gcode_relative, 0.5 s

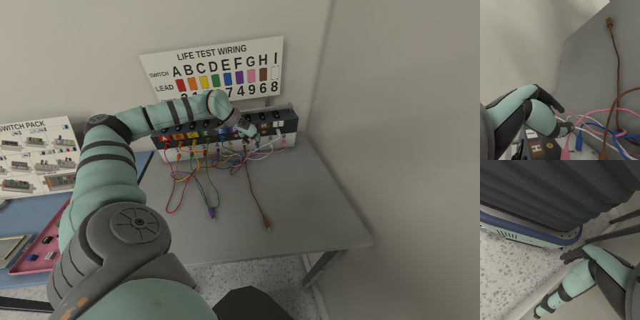R 57 -299 383, -21 -43 -88, 50 72 -47, 81, tips 13 -10 103, 18 89 104, 3 90 105. L 517 370 970, 34 10 -93, -26 96 1, 12, tips 13 -22 104, 13 -56 105, 5 -37 62. Base. Head 41 37. Camera 138 58 1346, 51 52 -68, 65 -76 -10

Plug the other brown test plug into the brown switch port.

T2 G91 G1 X-25.2 Y-25.8 Z-8.6 A0.1 B-0.3 C-19.1 S11.8
